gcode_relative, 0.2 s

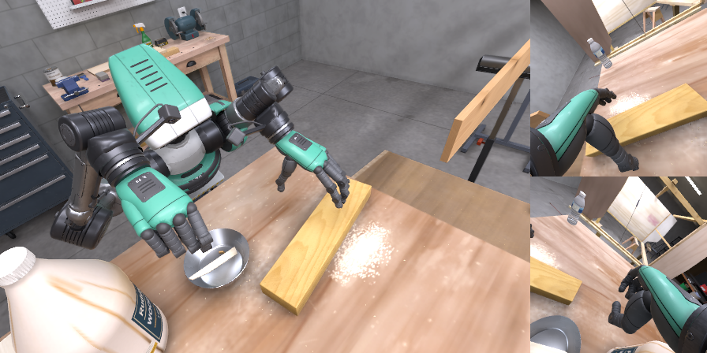R 661 -184 535, 21 1 -98, 97 8 21, 10, tips 18 29 107, 17 65 108, 6 44 74, -10 40 66, -21 39 59. L 661 60 446, 12 -9 -99, -95 -31 -9, 96, tips 16 20 118, 21 -114 120, 4 -114 120, -12 -115 117, -28 -112 97. Camera 943 -227 872, -62 42 -66, 65 74 -15

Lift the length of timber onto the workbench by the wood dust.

M2
